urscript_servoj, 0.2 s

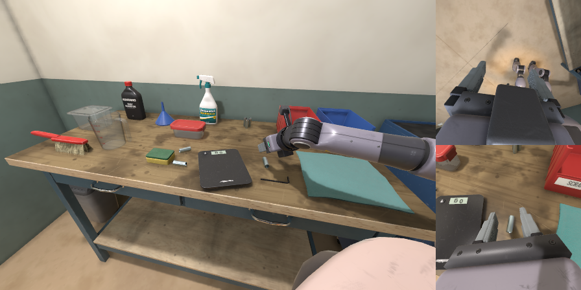R joints 24 88 -24 120 -136 64 57, 482 -481 986, 72 -30 -62, -31 -95 10, 48. L joints 117 53 -102 80 -76 102 -153, 484 369 1061, 0 0 -100, 0 -100 0, 94. Torso joints 340. Camera 135 -48 1290, 74 -46 -49, -53 -85 0
servoj([0.4186, 1.5327, -0.4111, 2.0946, -2.3791, 1.1085, 0.9898]) # right
rq_move(124) # right
servoj([2.0423, 0.9284, -1.7848, 1.3961, -1.3223, 1.7831, -2.6769]) # left
rq_move(0) # left
set_torso([0.340])

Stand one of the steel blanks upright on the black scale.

servoj([0.4583, 1.3457, -0.4108, 2.0447, -2.5131, 1.3092, 1.1276]) # right
servoj([2.0424, 0.9291, -1.7849, 1.3973, -1.3225, 1.7831, -2.6765]) # left
